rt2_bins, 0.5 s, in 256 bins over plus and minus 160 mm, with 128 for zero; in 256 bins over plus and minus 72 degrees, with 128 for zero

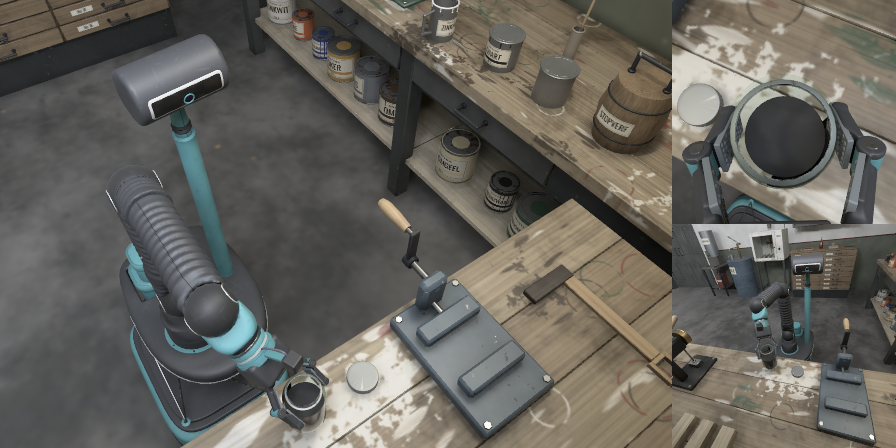R 596 72 120, 61 31 -72, 45 -89 0, 69. Camera 877 -62 990, -51 35 -79, 56 83 0

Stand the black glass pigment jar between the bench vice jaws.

0 143 207 151 129 128 140 96
